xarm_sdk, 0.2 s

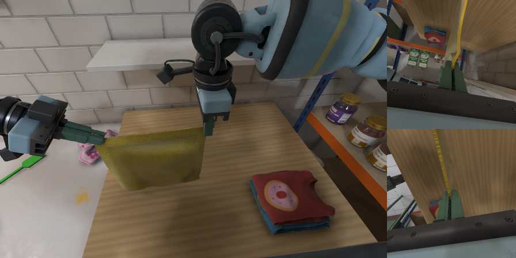R 426 -69 1118, 1 0 -100, 100 3 1, 3. L 420 175 1121, 6 -83 -55, 100 7 1, 3. Base. Head -6 45. Camera 151 -8 1394, 71 -7 -70, -10 -99 0
right.set_servo_cartesian([425.6, -69.0, 1117.8, 179.7, -0.1, 91.5])
right.set_gripper_position(19)
left.set_servo_cartesian([420.4, 174.9, 1121.2, 179.3, 56.5, 93.5])
left.set_gripper_position(21)
base.move(0.0, 0.0, 0.0)
head.move(-5.8, 44.6)

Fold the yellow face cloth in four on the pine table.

right.set_servo_cartesian([426.1, -70.5, 1117.7, 179.6, 0.1, 91.5])
right.set_gripper_position(0)
left.set_servo_cartesian([421.0, 177.3, 1121.5, 179.2, 56.0, 93.5])
left.set_gripper_position(0)
base.move(0.1, 0.0, 0.0)
